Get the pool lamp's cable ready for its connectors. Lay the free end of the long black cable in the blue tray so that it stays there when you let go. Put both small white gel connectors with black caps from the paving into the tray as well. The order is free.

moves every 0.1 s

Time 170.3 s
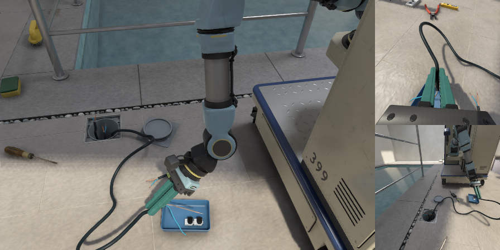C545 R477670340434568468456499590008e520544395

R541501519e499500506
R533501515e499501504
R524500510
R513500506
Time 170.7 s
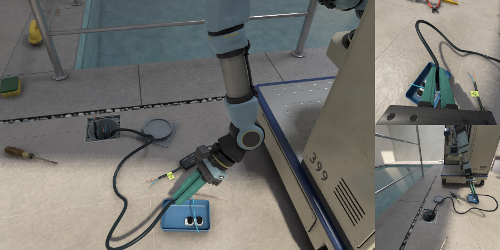C545 R492670347434568468456499590008e519544397

hold
hold
hold
R496488496500493500500
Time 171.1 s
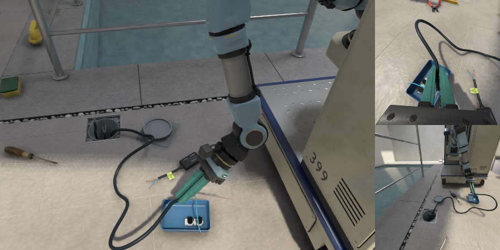C545 R493670347434568468455499589008e519544398

R493479492500485500500
R493481492500481499500
R494488492500481499500e502488523
R495493493500481500500e500495523
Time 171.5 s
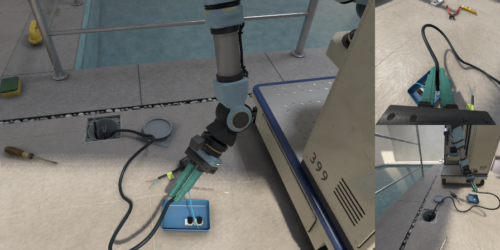C545 R490663343446569452433499574008e521536406

R497497494499481500500e498501526
R498499495499481500500
R498500495500480500500
R498500495500481500500
